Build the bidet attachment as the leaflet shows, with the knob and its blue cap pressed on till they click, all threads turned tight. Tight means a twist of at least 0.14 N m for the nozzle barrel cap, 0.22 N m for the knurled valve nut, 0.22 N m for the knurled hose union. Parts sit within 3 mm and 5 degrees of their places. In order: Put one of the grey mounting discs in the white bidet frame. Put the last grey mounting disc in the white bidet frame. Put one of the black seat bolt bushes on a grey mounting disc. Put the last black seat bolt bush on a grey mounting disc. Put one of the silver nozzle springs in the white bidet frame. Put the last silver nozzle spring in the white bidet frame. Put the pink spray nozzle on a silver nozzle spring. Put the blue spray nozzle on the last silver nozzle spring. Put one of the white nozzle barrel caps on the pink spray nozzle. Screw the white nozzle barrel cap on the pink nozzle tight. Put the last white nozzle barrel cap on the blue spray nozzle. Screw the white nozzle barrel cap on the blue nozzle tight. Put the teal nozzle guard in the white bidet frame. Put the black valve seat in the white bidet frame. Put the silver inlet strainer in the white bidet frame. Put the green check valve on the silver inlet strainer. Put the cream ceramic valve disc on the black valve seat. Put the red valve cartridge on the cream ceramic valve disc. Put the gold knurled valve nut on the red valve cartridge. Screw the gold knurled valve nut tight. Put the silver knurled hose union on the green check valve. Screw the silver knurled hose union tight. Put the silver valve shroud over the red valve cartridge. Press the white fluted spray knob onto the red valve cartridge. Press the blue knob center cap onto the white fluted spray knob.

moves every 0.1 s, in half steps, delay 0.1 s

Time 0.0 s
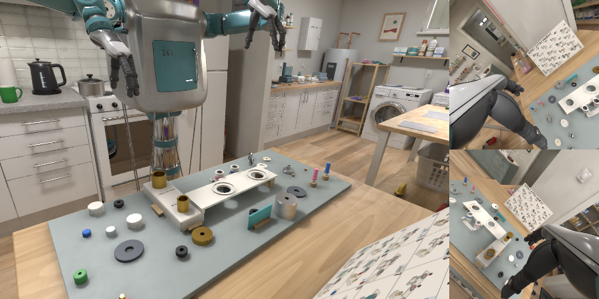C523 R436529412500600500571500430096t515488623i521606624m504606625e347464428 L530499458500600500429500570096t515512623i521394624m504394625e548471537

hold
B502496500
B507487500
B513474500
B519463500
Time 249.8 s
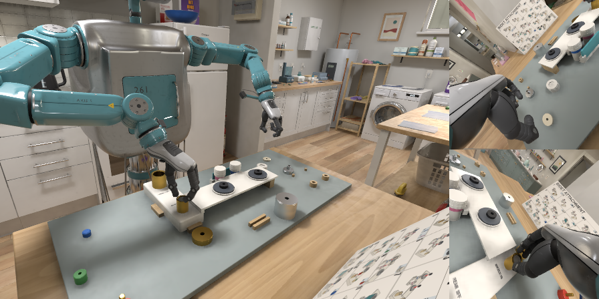C523 R479586378503600497591496458021t516528625i524564626m506563626e388527361 L549579476501600499450501586026t516481606i516425608m506456574e528511568

Rt500496500
hold
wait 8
R500498500
R500494500
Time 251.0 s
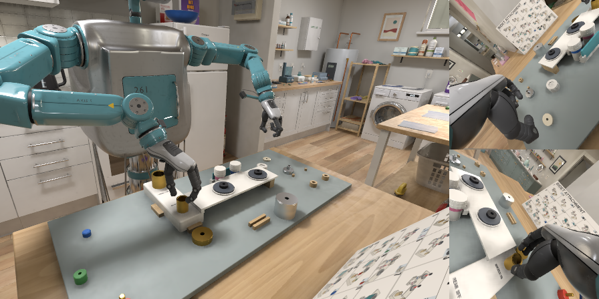C523 R479586378503600497591496458033t515523625i524571626m506570626e388527361 L549579476501600499450501586026t516481606i516425608m506456574e528511568

R496486496
R490480490
R479480476500502500500
R464484457500504500500
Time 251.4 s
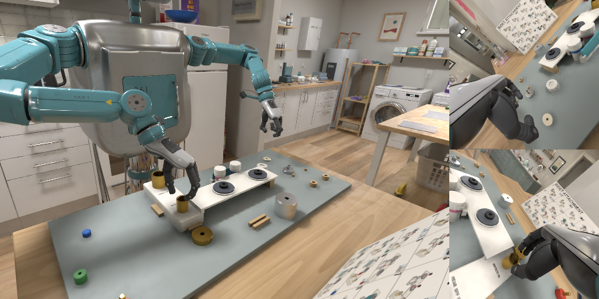C523 R478583377503600497591496458033t515523625i524571626m506570626e387526361 L549579476500600499450501586026t516481606i516425608m506456574e528511568

R447492440
R436500428503504500500 L500500500
R430506423
R431510420500504500500
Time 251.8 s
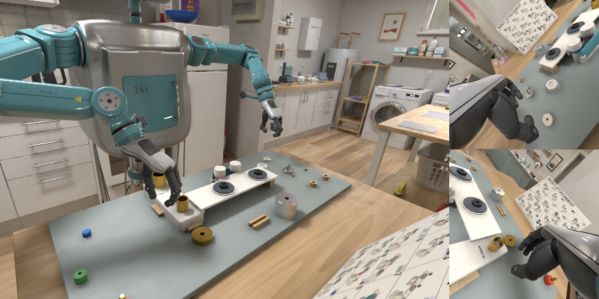C523 R467581365503600497590496456033t515523625i524571626m506570626e373522361 L549579476500600499450501586026t516481606i516425608m506456574e528511568

R432514421500504500500e435476513
R432520421501504499500
R433524423501504499500
R433530423501504501500 L500500500
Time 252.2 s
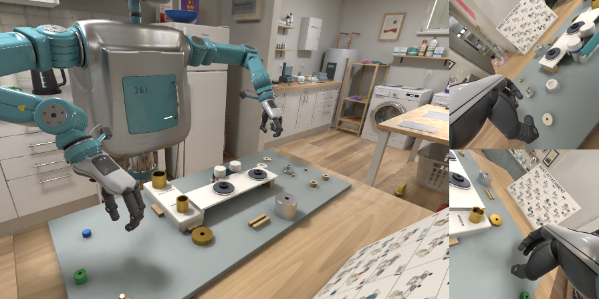C523 R452584348503600498589496454033t515523625i524571626m506570626e358518364 L549580477500600499450501586026t516481606i516425608m506456574e528511568

R442534434501504501500
R457538450500504500500
R474536470
R489528489
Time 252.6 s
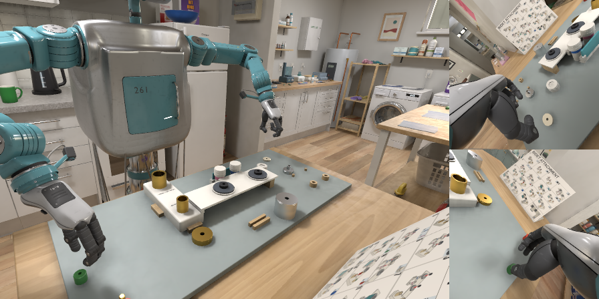C523 R440590335503600499587497451033t515523625i524571626m506570626e352517366 L549579476501600499450501586026t516481606i516425608m506456574e528511568

R499516499
R500506500
hold
hold
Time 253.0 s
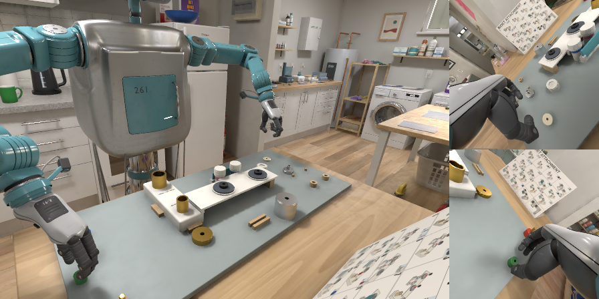C523 R438595333503600498587497451033t515523625i524571626m506570626e353518366 L549580477501600499450501586026t516481606i516425608m506456574e528511568

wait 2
R500508500
R501518499
R501518499
R500514500
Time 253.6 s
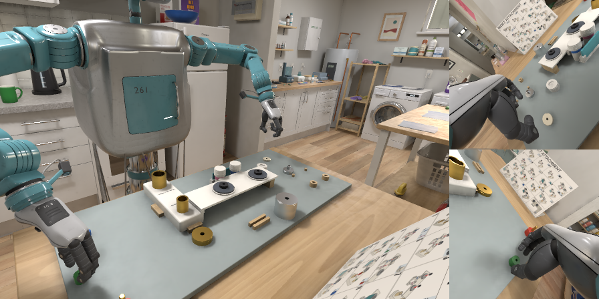C523 R438597333503600498587497451033t515523625i524571626m506570626e353519366 L549580477501600499450501586026t516481606i516425608m506456574e528511568

R499514501
R500512500
R500508500
R500506500
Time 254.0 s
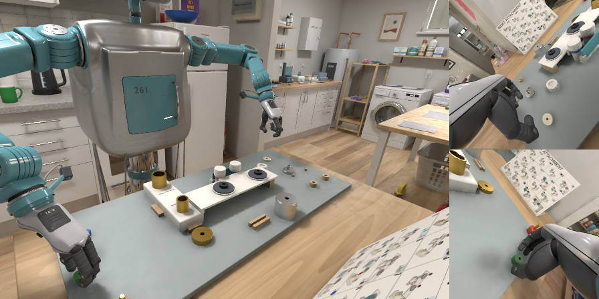C523 R438600333503600498587497451033t515523625i524571626m506570626e354520366 L549580476501600499450501586026t516481606i516425608m506456574e528511568

hold
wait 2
Rt500508500i500494500m500494500
hold
Rt500508500i500494500m500494500
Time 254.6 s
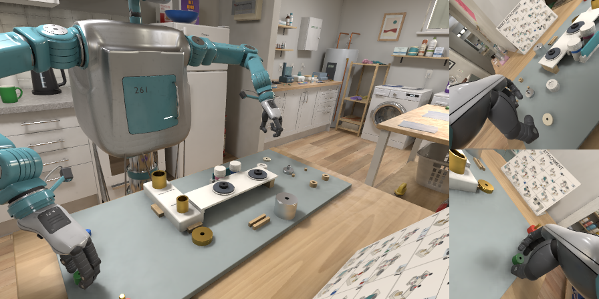C523 R438601333503600498587497451031t516524625i524570626m506570626e354521366 L549580476501600499450501586026t516481606i516425608m506456574e528511568

Rt500506499i500493499m500494499
Rt499506500i500494500m500494500
Rt499503500i500494500m500494500
Rt500503499i499499500m500499500
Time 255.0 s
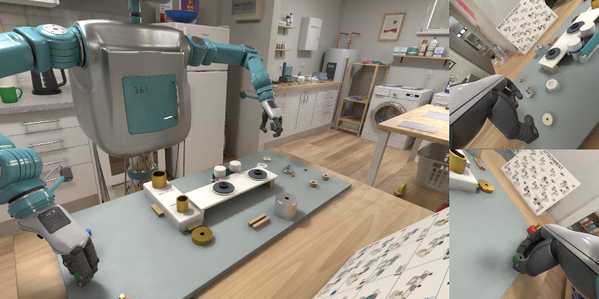C523 R438601333503600498587497451016t515531625i524562626m506562626e354521366 L549580476501600499450501586026t516481606i516425608m506456574e528511568

Rt501508497i499498499m500498498
Rt502513496i499497498m500497497
Rm500496497
R500494500i499494498m500494498
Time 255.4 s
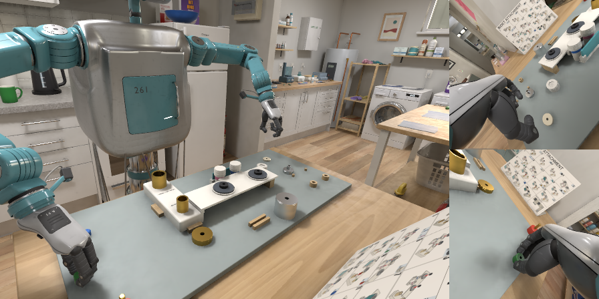C523 R438601333503600498587497451014t515533624i524562626m506562625e354521366 L549580476501600499450501586026t516481606i516425608m506456574e528511568

R500482500i499493498
R506464506
R515450516
R529446533500498500500
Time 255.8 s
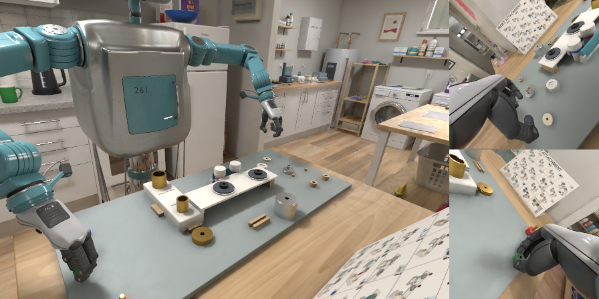C523 R438597333503600498587497451014t516533624i524562625m507562626e353519366 L549580476501600499450501586026t516481606i516425608m506456574e528511568

R543448550500496500500
R554452562500496500500e523492489
R560460567500496500500e536496485
R563468570500496500500
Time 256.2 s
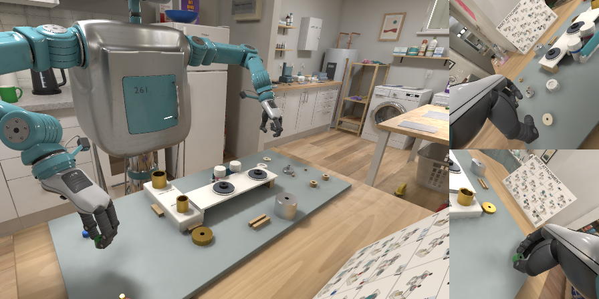C523 R447586343503600498588496453014t516533625i524562625m507562626e355517365 L549579477501600499450501586026t516481606i516425608m506456574e528511568

R564474572
R565480573501496499500
R565484573
R565490573500496500500
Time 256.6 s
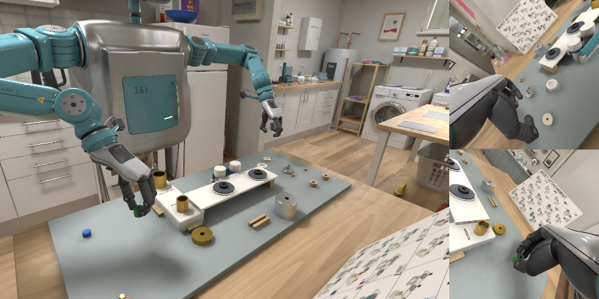C523 R459580356503600498589496454014t516533625i524562625m507562626e366519362 L549580476501600499450501586026t516481606i516425608m506456574e528511568

R564494575500496500500e579512493
R558502566500496500500
R546510553500496500500
R529518536
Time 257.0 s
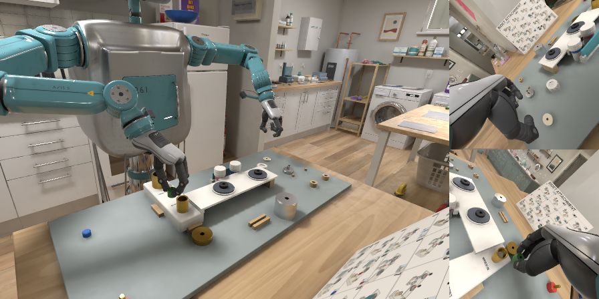C523 R475578374503600498590496457014t516533625i524562625m507562626e382522360 L549579477501600499450501586026t516481606i516425608m506456574e528511568

R512518516
R503512503
R500506500
hold
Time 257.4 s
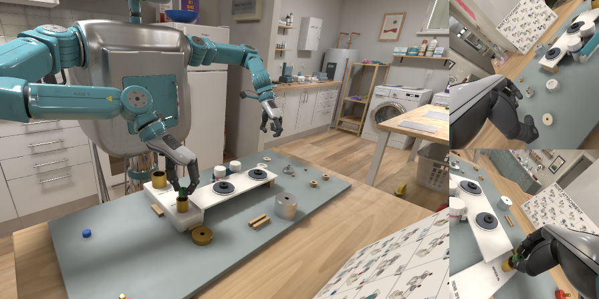C523 R479582378503600499591496458014t516533625i524562625m507562626e388525361 L549580476500600499450501586026t516481606i516425608m506456574e528511568

hold
hold
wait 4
R497504500
R494506500
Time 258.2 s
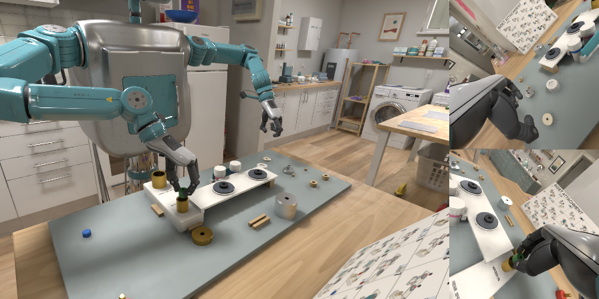C523 R479582378503600499591496458014t516533625i524562625m507562626e387526361 L549580477501600499450501586026t516481606i516425608m506456574e528511568

R496508501
R500508500
R500508500
R500508500
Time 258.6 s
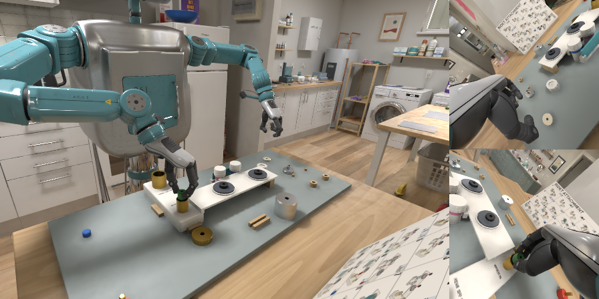C523 R478583378503600499591496458014t516533625i524562625m507562626e387526361 L549580476501600499450501586026t516481606i516425608m506456574e528511568

R500508500
R500508500
R500506500
hold
